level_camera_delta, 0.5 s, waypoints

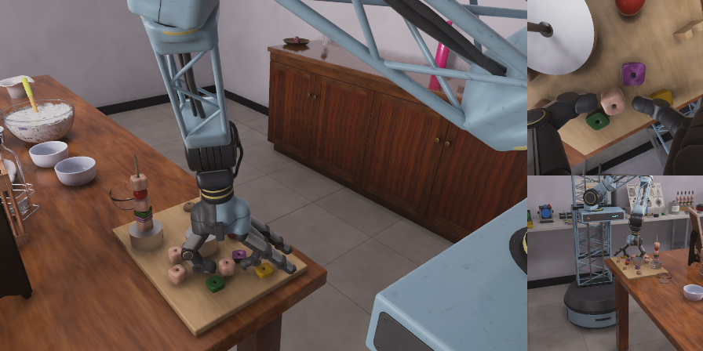R -59 568 635, 9 100 0, 99 -9 5, 46, tips 0 -36 158, 30 125 157, 0 34 160, -30 125 157. Camera 594, 1 48 88, 100 -2 0

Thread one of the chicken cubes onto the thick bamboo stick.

R499502500500500500491t500506500i500499500m500493500r500499500
